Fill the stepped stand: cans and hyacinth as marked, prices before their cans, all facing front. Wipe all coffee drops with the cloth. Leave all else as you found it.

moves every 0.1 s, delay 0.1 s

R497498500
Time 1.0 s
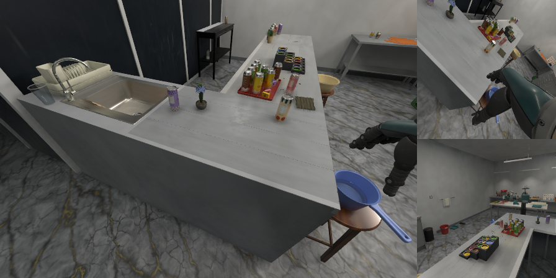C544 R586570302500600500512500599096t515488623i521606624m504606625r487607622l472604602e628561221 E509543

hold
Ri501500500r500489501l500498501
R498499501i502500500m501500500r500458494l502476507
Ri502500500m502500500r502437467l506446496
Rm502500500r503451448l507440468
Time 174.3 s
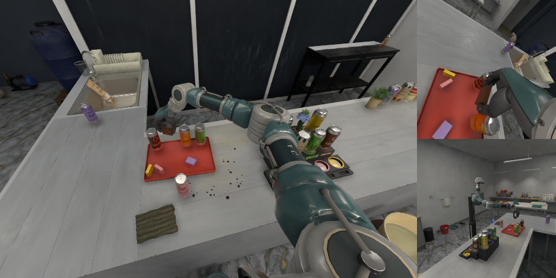C547 R451623383500600500402500522045t515515624i524575625m507575626r490543556l478542551e542573332 E472546

R499452498
R500462499
R499473498
R499486498
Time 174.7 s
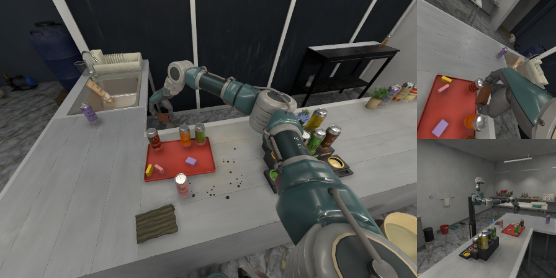C547 R451607383500600500402500522045t515515624i524575625m507575626r490543556l478542551e542565333 E472546

hold
R500499498
hold
hold
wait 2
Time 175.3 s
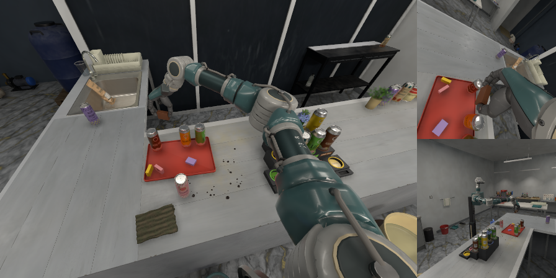C547 R451606383500600500402500521045t515515624i524575625m507575626r490543556l478542551e542565333 E472546

R500500498
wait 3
B500498497
B500492488
Rt502515498i498492499 B499482474
B499473459
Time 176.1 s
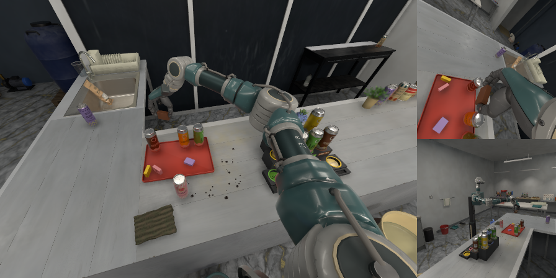C547 R452606383501600500402501521045t515515624i524575625m507575626r490543556l478542551e544565334 E472546

B498464447
B497458438
B497454432
B496452428
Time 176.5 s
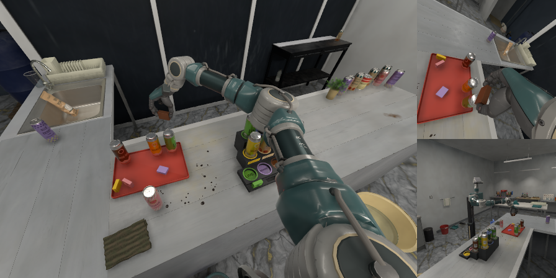C547 R452606383500600500402500522045t516514624i523575625m507574626r490543556l478542551e543565333 E472546

B496452428
R497499496 B496454430
B497457435
R497499497500500500500 B497462443
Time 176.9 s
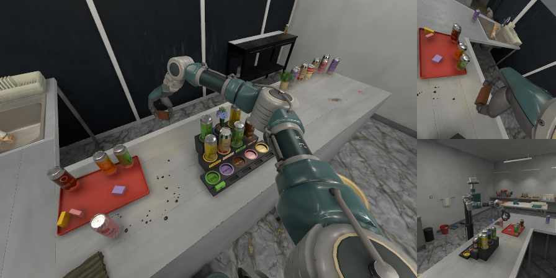C547 R451606383500600500402500521045t516514624i523575625m507574626r490543556l478542551e542565333 E472546

B498469454
B499478467
Rt500515498 B500488480
hold
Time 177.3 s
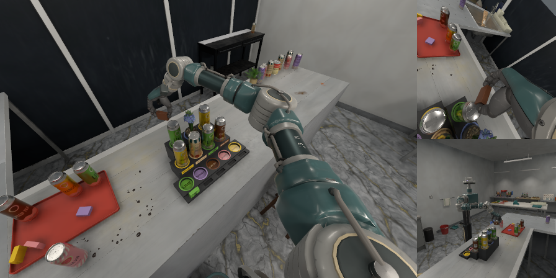C547 R450606382500600500402500521045t516514624i523575625m507574626r490543556l478542551e540565333 E472546

hold
hold
hold
hold
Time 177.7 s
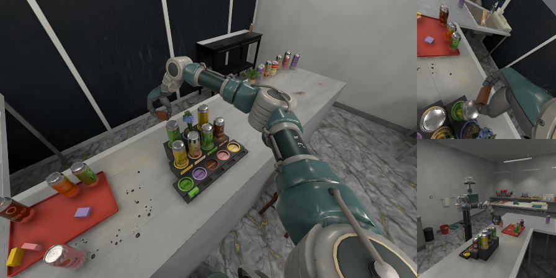C547 R450606383500600500402500521045t516514624i523575625m507574626r490543556l478542551e542565334 E472546

hold
hold
hold
hold
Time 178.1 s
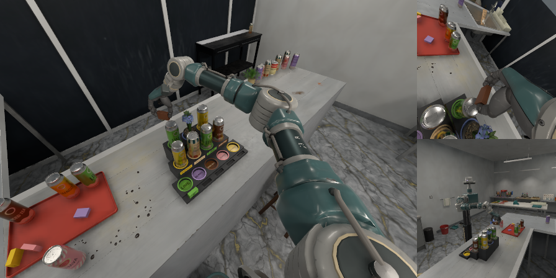C547 R451606383500600500402500521045t516514624i523575625m507574626r490543556l478542551e542565333 E472546

Rt499515498i500492499m500492498
R501499498
R509500494500505500500
R520501489500512500500
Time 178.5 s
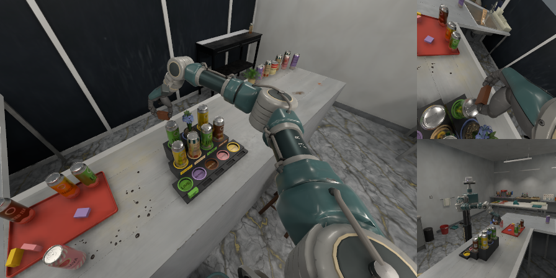C547 R452606382500600500403500524045t515514624i524574626m507574626r490543556l478542551e544565333 E472546

R529502486500517500500
R532503484500519500500
R532504484500520500500
R531503484500520500500
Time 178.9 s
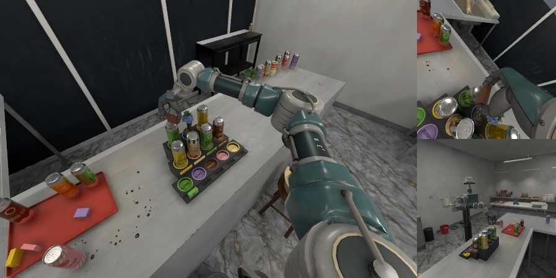C547 R463608378500600500410500545045t514514624i524574626m507574626r490543556l478542551e556565331 E472546

R531503484500520500500
R531503484500520500500
R532503484500520500500
R532503485499520500500t502515498
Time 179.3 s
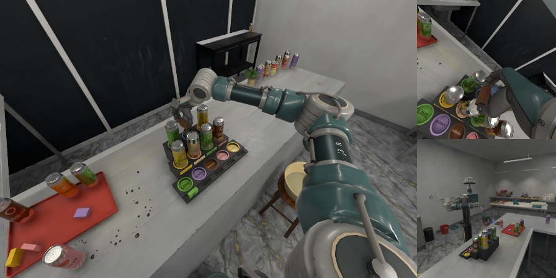C547 R476609373500600500427499568045t514514624i524574626m507574626r490543556l478542551e571564327 E472546

R532503485499520500500e524497487
R532503484500520500500e524496486
R532503484500520499500e523496486
R532503484500520500500
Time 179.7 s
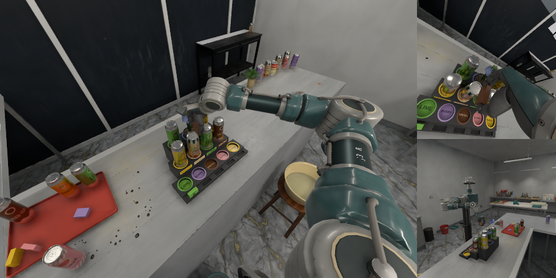C547 R490611367499600500449499586045t515514624i524574626m507574626r490543556l478542551e581563321 E472546

R531504484499520500500
R531505484499520500500
R530508485500520499500
R529512486500519499500
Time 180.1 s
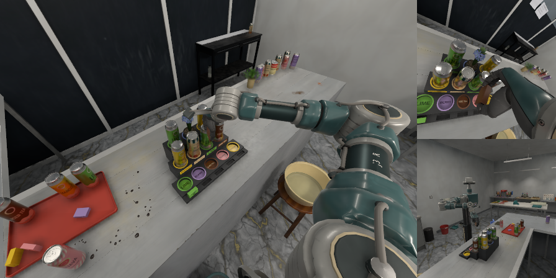C547 R504613361499600500479500598045t515514624i524574626m507574626r490543556l478542551e591563315 E472546

R526518487501519500500
R522523489503519502500
R516527491504519503500
R511530493505519503500
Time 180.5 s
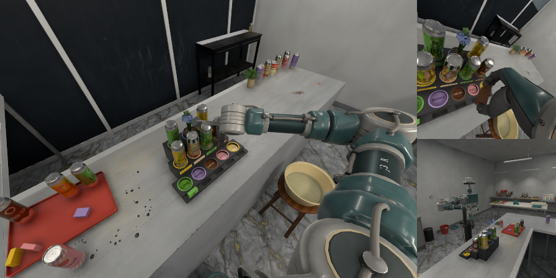C547 R514622358497600504506496600045t515514624i524574626m507574626r490543556l478542551e595565311 E472546

R505531495505519503500
R502532496505518504500
R500533497505518505500e488513508
R500533497506518505500
